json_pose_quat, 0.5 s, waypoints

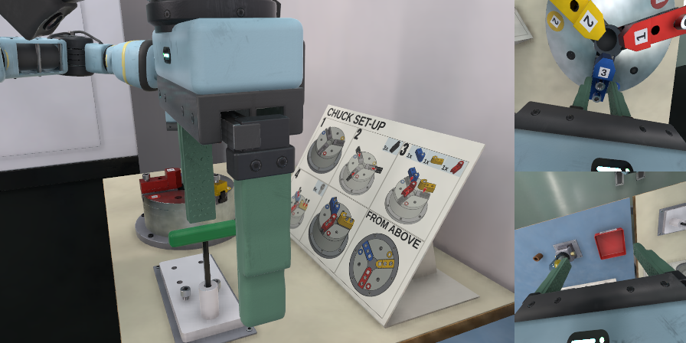R 312 -388 300, 0 0 -100, 0 100 0, 110. L 447 336 143, 1 0 -100, -87 49 -1, 29. Base. Camera 255 -598 413, 34 89 -31, 93 -36 -2
{"right": {"position": [0.312, -0.388, 0.300], "rotation": [0.000, 0.000, -1.000, 0.000], "gripper": 0.110}, "left": {"position": [0.447, 0.336, 0.143], "rotation": [0.002, -0.507, 0.862, -0.003], "gripper": 0.029}, "base": [0.000, 0.000, 0.000]}

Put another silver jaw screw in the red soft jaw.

{"left": {"position": [0.440, 0.312, 0.173], "rotation": [0.002, -0.442, 0.897, -0.011]}}
